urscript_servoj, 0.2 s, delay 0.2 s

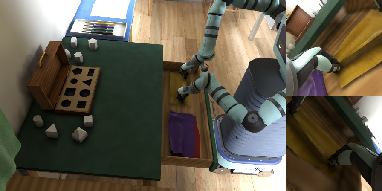R joints 109 29 -129 97 -146 53 -69, 534 -77 731, -7 0 -100, 99 -7 -7, 0, tips 11 36 105, 19 40 105, 3 42 106. L joints 56 37 -57 95 50 -84 86, 562 102 731, -4 0 -100, -100 8 4, 0, tips 13 -32 105, 18 -43 106, 4 -43 107. Torso joints 186. Base. Camera 772 945 1728, 0 -65 -76, -100 -6 5
servoj([1.9036, 0.5102, -2.2464, 1.6937, -2.5515, 0.9261, -1.2075]) # right
rq_move(255) # right
set_thumb([0.011, 0.036, 0.105]) # right
set_index([0.019, 0.040, 0.105]) # right
set_middle([0.003, 0.042, 0.106]) # right
servoj([0.9777, 0.6498, -0.9896, 1.6506, 0.8778, -1.4631, 1.5031]) # left
rq_move(255) # left
set_thumb([0.013, -0.032, 0.105]) # left
set_index([0.018, -0.043, 0.106]) # left
set_middle([0.004, -0.043, 0.107]) # left
set_torso([0.186])
set_base([0.000, 0.000, 0.0000])

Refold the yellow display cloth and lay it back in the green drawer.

servoj([1.9044, 0.5105, -2.2466, 1.7002, -2.5568, 0.9315, -1.2023]) # right
rq_move(173) # right
set_thumb([0.013, 0.017, 0.104]) # right
set_index([0.018, 0.062, 0.106]) # right
set_middle([0.004, 0.060, 0.105]) # right
servoj([0.9707, 0.6532, -0.9898, 1.6649, 0.8747, -1.4708, 1.5118]) # left
rq_move(169) # left
set_thumb([0.013, -0.017, 0.104]) # left
set_index([0.018, -0.062, 0.105]) # left
set_middle([0.004, -0.061, 0.105]) # left
